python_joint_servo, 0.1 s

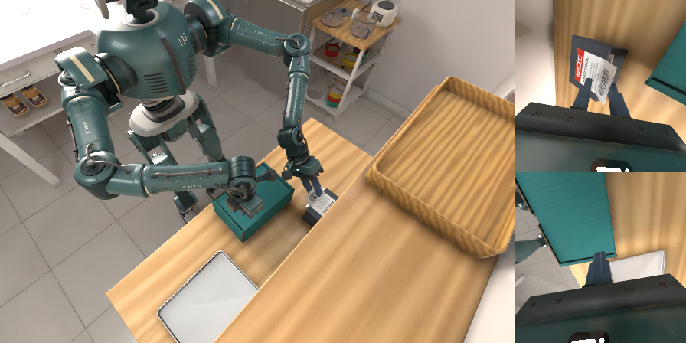R joints 89 24 -88 73 89 -91 -38, 552 -122 158, -1 0 -100, 100 -6 -1, 0. L joints 90 23 -109 79 52 -54 -15, 653 108 102, 64 -1 -77, -77 1 -64, 30. Torso joints 450. Base. Camera 769 -320 837, -35 40 -85, 72 69 3
right.servo_j([1.554, 0.414, -1.539, 1.270, 1.555, -1.596, -0.659])
right.gripper.move(0.000)
left.servo_j([1.562, 0.401, -1.898, 1.382, 0.913, -0.937, -0.265])
left.gripper.move(0.030)
torso.move(0.450)
base.move(0.000, 0.000, 0.000)

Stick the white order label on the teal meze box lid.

right.servo_j([1.553, 0.410, -1.539, 1.261, 1.555, -1.595, -0.664])
left.servo_j([1.561, 0.399, -1.898, 1.372, 0.917, -0.932, -0.271])
left.gripper.move(0.001)
